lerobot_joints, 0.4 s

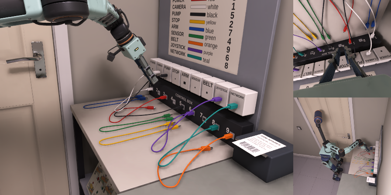R joints 35 80 82 98 -114 66 71, 698 115 151, 58 1 -82, -1 100 0, 18. Torso joints 394. Base. Camera 249 -744 405, 42 84 -33, 90 -44 1
{"j1.pos": 34.9, "j2.pos": 79.8, "j3.pos": 82.3, "j4.pos": 97.6, "j5.pos": -114.2, "j6.pos": 66.0, "j7.pos": 70.6, "grip.pos": 13, "t1.pos": 394.0, "forward.pos": 0.0, "left.pos": 0.0, "turn_left.pos": 0.0}

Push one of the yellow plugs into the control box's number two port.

{"j1.pos": 46.3, "j2.pos": 83.3, "j3.pos": 77.8, "j4.pos": 103.5, "j5.pos": -119.1, "j6.pos": 59.4, "j7.pos": 67.7, "grip.pos": 13, "t1.pos": 394.9, "forward.pos": 0.0, "left.pos": 0.0, "turn_left.pos": 0.0}
